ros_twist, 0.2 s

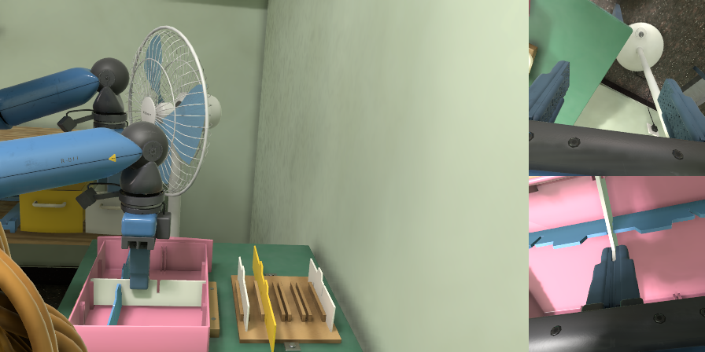R 324 -190 56, -1 0 -100, 35 94 0, 2. L 341 120 129, 0 0 -100, 0 100 0, 94. Base. Camera 110 -971 457, 47 85 -26, 88 -46 8

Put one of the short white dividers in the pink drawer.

right_twist: {linear: {x: 0.000, y: 0.000, z: -0.033}, angular: {x: 0.00, y: 0.00, z: 0.00}}
right_gripper: {position: 0.000}
left_twist: {linear: {x: 0.000, y: 0.000, z: 0.000}, angular: {x: 0.00, y: 0.00, z: 0.00}}
left_gripper: {position: 0.094}
cmd_vel: {linear: {x: 0.000, y: 0.000}, angular: {z: 0.00}}
